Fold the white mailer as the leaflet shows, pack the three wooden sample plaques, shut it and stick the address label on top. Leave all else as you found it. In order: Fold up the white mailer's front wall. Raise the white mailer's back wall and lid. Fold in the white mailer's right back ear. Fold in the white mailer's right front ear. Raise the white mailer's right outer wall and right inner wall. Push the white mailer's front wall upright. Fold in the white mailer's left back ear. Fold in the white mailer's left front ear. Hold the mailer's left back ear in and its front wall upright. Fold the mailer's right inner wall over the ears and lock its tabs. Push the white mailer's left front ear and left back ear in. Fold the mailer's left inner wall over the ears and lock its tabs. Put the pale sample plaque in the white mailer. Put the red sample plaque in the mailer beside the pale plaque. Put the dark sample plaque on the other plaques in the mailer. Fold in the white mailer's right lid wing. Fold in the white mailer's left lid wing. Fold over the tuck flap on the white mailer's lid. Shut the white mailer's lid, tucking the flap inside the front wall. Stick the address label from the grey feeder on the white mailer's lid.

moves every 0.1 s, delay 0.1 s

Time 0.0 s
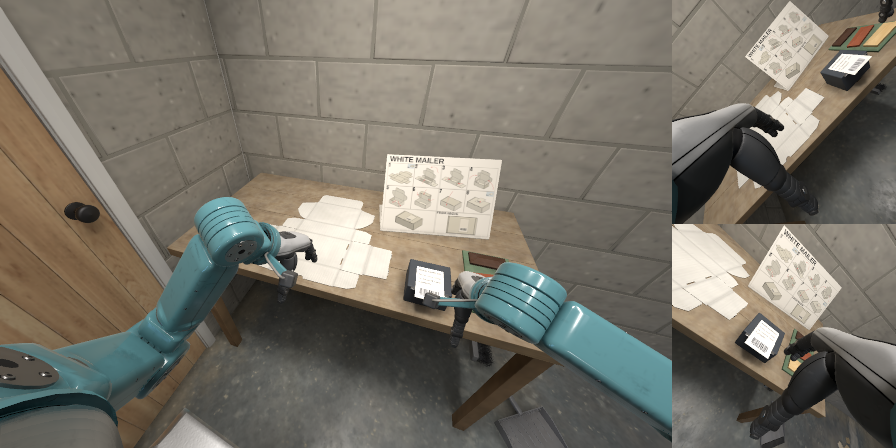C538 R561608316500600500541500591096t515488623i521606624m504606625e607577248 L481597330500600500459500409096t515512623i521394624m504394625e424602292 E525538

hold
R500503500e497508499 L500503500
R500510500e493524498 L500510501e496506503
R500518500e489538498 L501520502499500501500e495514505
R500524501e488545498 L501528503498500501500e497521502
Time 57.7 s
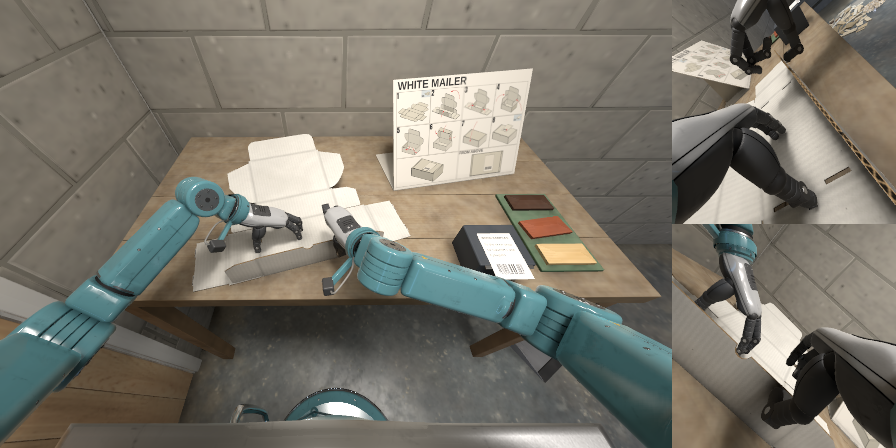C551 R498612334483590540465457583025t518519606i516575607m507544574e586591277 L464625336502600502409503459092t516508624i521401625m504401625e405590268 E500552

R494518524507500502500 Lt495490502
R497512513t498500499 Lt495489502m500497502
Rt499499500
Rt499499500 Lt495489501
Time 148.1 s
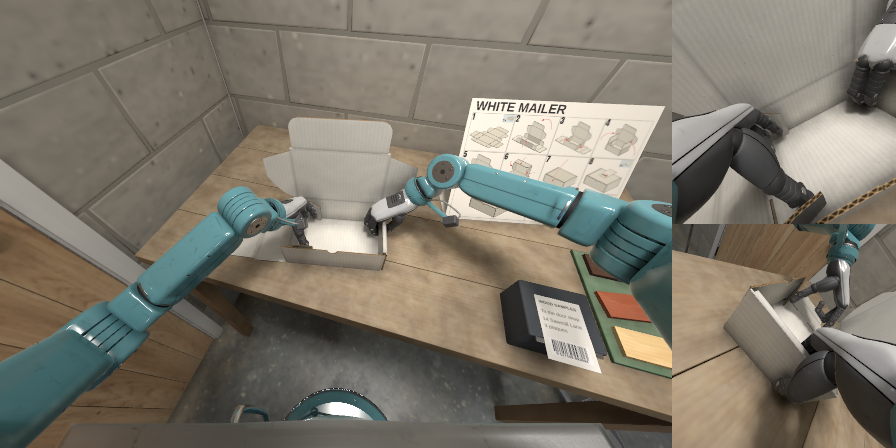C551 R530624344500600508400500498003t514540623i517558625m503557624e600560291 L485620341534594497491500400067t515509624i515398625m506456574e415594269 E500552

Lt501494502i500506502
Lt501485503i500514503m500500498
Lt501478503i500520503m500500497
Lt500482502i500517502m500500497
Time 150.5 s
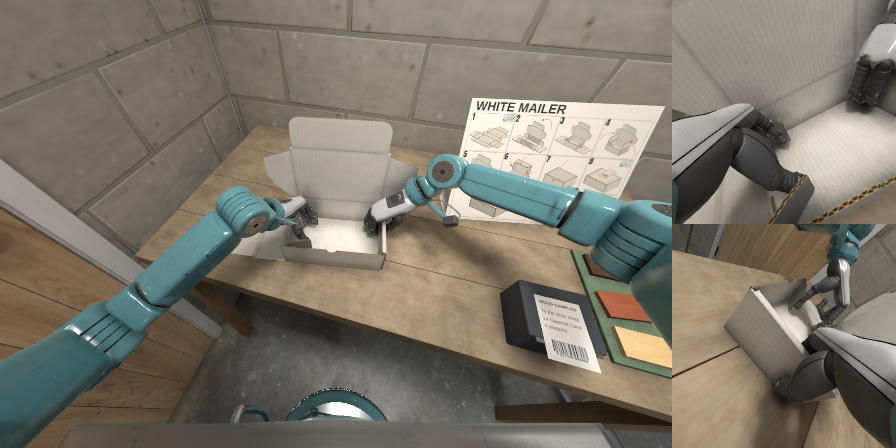C551 R530624344500600508400500498003t514540623i517558625m503557624e600560291 L484620341534594497491500400029t515484625i516424626m506455566e414594269 E500552

L494498501t500504500i500495500
L494498501t500500499i500499500
Rt502534481 L494498500t500495498i500504498
L490496501t502483495i502516495
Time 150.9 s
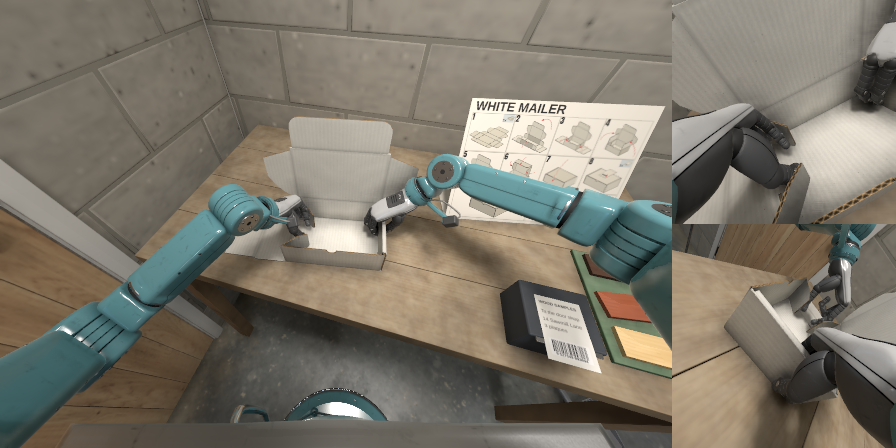C551 R530624344500600508400500498003t514540623i517558625m503557624e600560291 L481619341534594497491500400015t516474623i517432624m506455563e412593269 E500552

L484493502t502485495i502515495
L476486503i501509497
L471477503t500498499i500501499
L470472503500501500500t500503501i500497501
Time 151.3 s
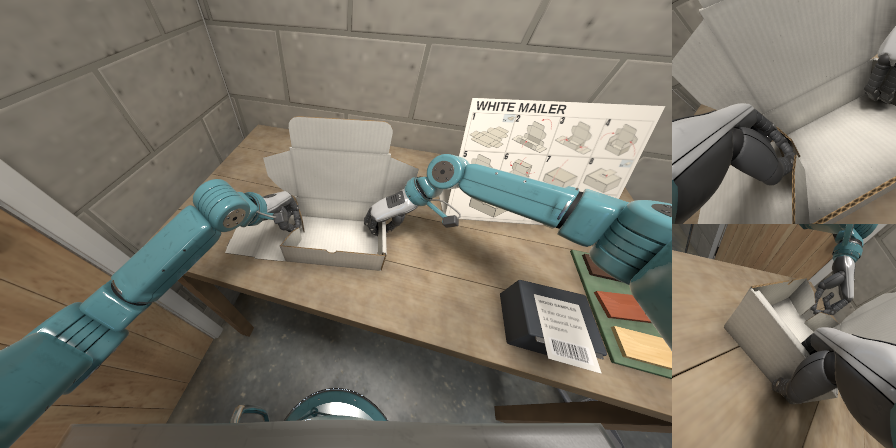C551 R530624344500600508400500498003t513540623i517558625m503557624e600560291 L474616342534594497491500400000t518459618i518447620m506455563e407591268 E500552

L472471502501503501500t499505502i499496502
L475476500502507502500t498534501i497468499m500501511
L478484498503511503500t498528502i497472503
L481491497504515503500t499512503i499490501m500500506
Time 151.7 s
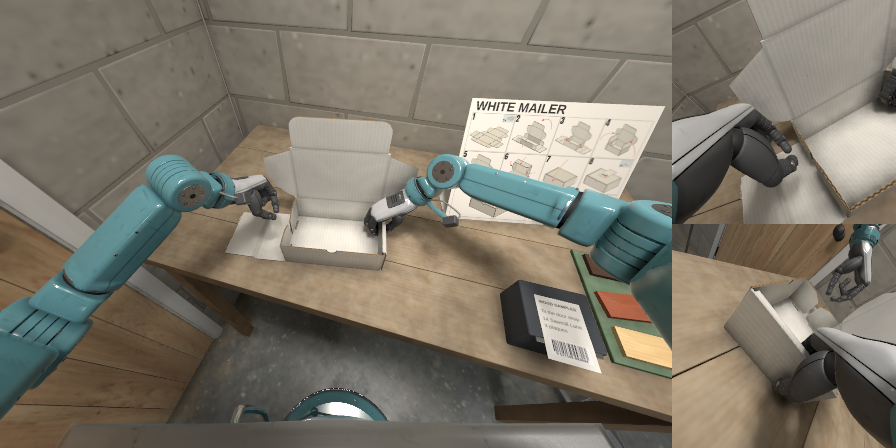C551 R530624344500600508400500498003t513540623i517558625m503557624e600560291 L463604342533594497486501401007t517469621i517436622m506456566e399585268 E500552

L482495497505517504500t499510499i499494495m500500503
L482496496505518504500t500505494i500497493
L483496495505518504500i500495493
L483497495505518503500t500500492i500499496
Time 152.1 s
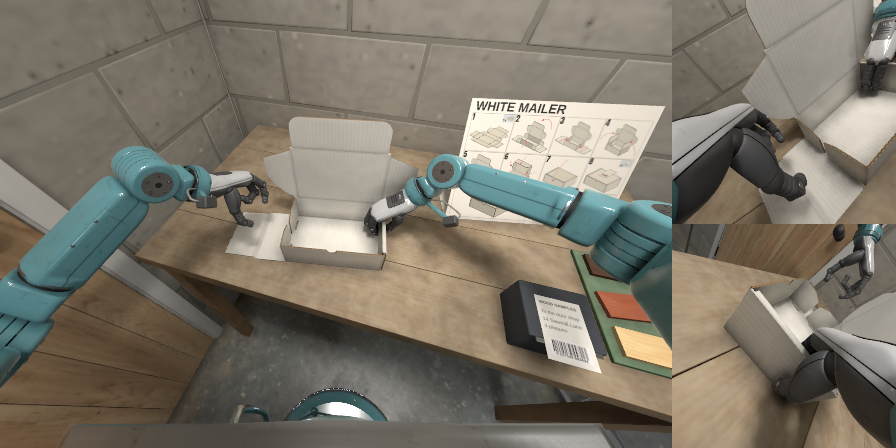C551 R530624344500600508400500498003t513540623i517558625m503557624e600560291 L454601340526597496460507409037t516490619i515418617m506457574e390578264 E500552

L484498496505518503500t500494498i501505499m500500498
L484501496505518502500t500488498i501511498m500500497
L485502496506517501500t500497497i500501500m500499500
L486504495506517499500t500496496i500502499m500500499
